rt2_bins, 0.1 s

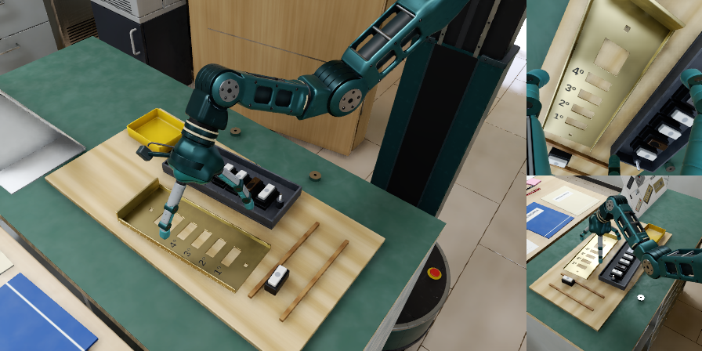R 619 -212 922, 0 -1 -100, -100 -8 0, 148, tips 0 -96 145, 84 49 145, -84 49 144. Base. Camera 1028 234 1591, -58 -42 -70, -62 78 4

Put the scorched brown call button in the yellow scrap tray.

0 116 131 130 128 128 128 0 128 130 130 124 126 131 131 126 130 128 128 128
